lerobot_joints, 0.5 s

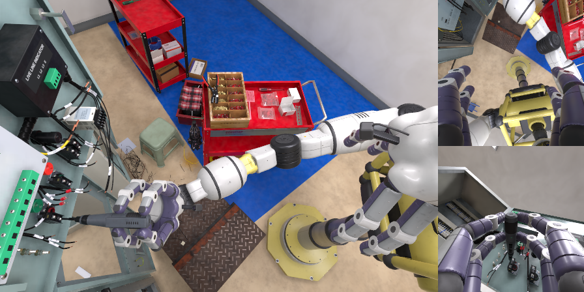R joints 75 -14 -58 27 38 66 61, 947 188 1428, 16 39 91, 10 -92 38, 23, tips 30 -24 233, 29 25 234, -29 24 234, -29 -25 234. L joints 157 14 -111 79 -27 105 -44, 462 69 1502, 0 0 -100, -25 -97 0, 202, tips 29 117 235, 29 -117 235, -29 -117 235, -29 117 235. Torso joints 612. Camera 783 249 1960, -1 -46 -89, -99 -12 7
{"right_j1.pos": 75.4, "right_j2.pos": -14.2, "right_j3.pos": -57.9, "right_j4.pos": 27.3, "right_j5.pos": 38.4, "right_j6.pos": 66.3, "right_j7.pos": 60.6, "right_grip.pos": 11, "right_thumb_x.pos": 29.7, "right_thumb_y.pos": -23.8, "right_thumb_z.pos": 233.5, "right_index_x.pos": 29.5, "right_index_y.pos": 25.0, "right_index_z.pos": 233.8, "right_middle_x.pos": -29.5, "right_middle_y.pos": 24.5, "right_middle_z.pos": 233.6, "right_ring_x.pos": -29.5, "right_ring_y.pos": -25.1, "right_ring_z.pos": 233.8, "left_j1.pos": 157.2, "left_j2.pos": 14.5, "left_j3.pos": -110.5, "left_j4.pos": 78.7, "left_j5.pos": -27.2, "left_j6.pos": 104.6, "left_j7.pos": -44.0, "left_grip.pos": 100, "left_thumb_x.pos": 29.5, "left_thumb_y.pos": 116.8, "left_thumb_z.pos": 234.6, "left_index_x.pos": 29.5, "left_index_y.pos": -116.7, "left_index_z.pos": 234.6, "left_middle_x.pos": -29.5, "left_middle_y.pos": -116.7, "left_middle_z.pos": 234.6, "left_ring_x.pos": -29.5, "left_ring_y.pos": 116.8, "left_ring_z.pos": 234.5, "t1.pos": 611.9}

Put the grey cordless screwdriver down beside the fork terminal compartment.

{"right_j1.pos": 75.5, "right_j2.pos": -14.3, "right_j3.pos": -57.9, "right_j4.pos": 27.1, "right_j5.pos": 38.3, "right_j6.pos": 66.4, "right_j7.pos": 60.4, "right_grip.pos": 4, "right_thumb_x.pos": 29.5, "right_thumb_y.pos": -2.8, "right_thumb_z.pos": 224.5, "right_index_x.pos": 30.5, "right_index_y.pos": -6.1, "right_index_z.pos": 220.8, "right_middle_x.pos": -29.5, "right_middle_y.pos": -7.2, "right_middle_z.pos": 219.0, "right_ring_x.pos": -29.5, "right_ring_y.pos": 6.4, "right_ring_z.pos": 220.8, "left_j1.pos": 157.2, "left_j2.pos": 14.5, "left_j3.pos": -110.5, "left_j4.pos": 78.7, "left_j5.pos": -27.2, "left_j6.pos": 104.6, "left_j7.pos": -44.0, "left_grip.pos": 100, "left_thumb_x.pos": 29.5, "left_thumb_y.pos": 116.8, "left_thumb_z.pos": 234.6, "left_index_x.pos": 29.5, "left_index_y.pos": -116.7, "left_index_z.pos": 234.6, "left_middle_x.pos": -29.5, "left_middle_y.pos": -116.7, "left_middle_z.pos": 234.6, "left_ring_x.pos": -29.5, "left_ring_y.pos": 116.8, "left_ring_z.pos": 234.5, "t1.pos": 612.0}
